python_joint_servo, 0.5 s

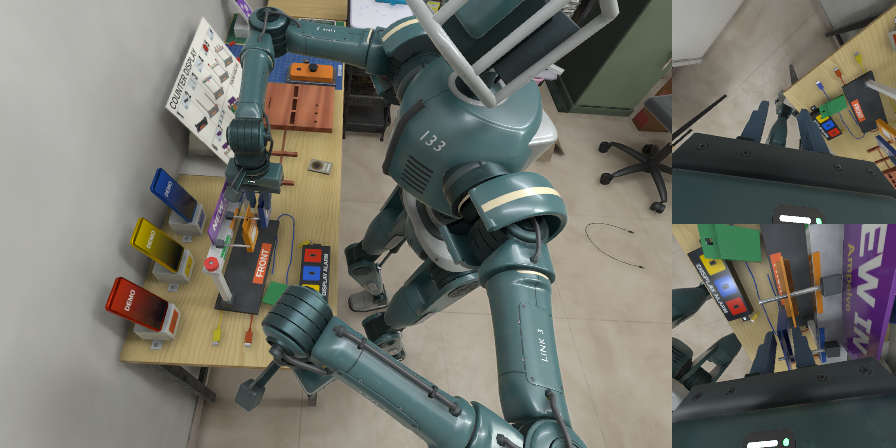R joints 91 29 -95 106 -90 86 -172, 416 -74 192, -1 0 -100, 94 -35 -1, 23. L joints 100 70 -86 114 99 -102 -114, 392 325 294, -1 2 -100, 37 -93 -2, 42. Torso joints 467. Base. Camera 409 456 906, -18 -51 -84, -97 24 6
right.servo_j([1.584, 0.503, -1.650, 1.851, -1.573, 1.498, -3.009])
right.gripper.move(0.023)
left.servo_j([1.742, 1.227, -1.496, 1.989, 1.719, -1.783, -1.984])
left.gripper.move(0.042)
torso.move(0.467)
base.move(0.000, 0.000, 0.000)

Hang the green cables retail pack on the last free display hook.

right.servo_j([1.607, 0.505, -1.631, 1.853, -1.545, 1.522, -3.010])
